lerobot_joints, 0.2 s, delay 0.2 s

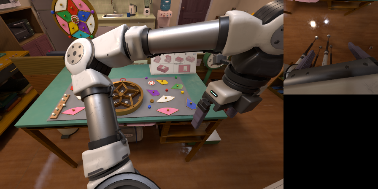R joints -9 115 55 122 49 102 54, 372 -275 1192, 0 0 -100, 0 -100 0, 110. Torso joints 662. Base. Head -17 43. Camera 246 -25 1460, 70 -22 -68, -29 -96 0
{"j1.pos": -9.1, "j2.pos": 115.4, "j3.pos": 54.6, "j4.pos": 122.4, "j5.pos": 49.0, "j6.pos": 102.2, "j7.pos": 53.9, "grip.pos": 100, "t1.pos": 662.5, "forward.pos": 0.0, "left.pos": 0.0, "turn_left.pos": 0.0, "pan.pos": -17.1, "tilt.pos": 43.0}

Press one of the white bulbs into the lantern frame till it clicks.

{"j1.pos": -9.1, "j2.pos": 115.3, "j3.pos": 54.7, "j4.pos": 122.4, "j5.pos": 49.0, "j6.pos": 102.2, "j7.pos": 54.0, "grip.pos": 100, "t1.pos": 662.5, "forward.pos": 91.7, "left.pos": 6.5, "turn_left.pos": -5.5, "pan.pos": -17.1, "tilt.pos": 43.0}
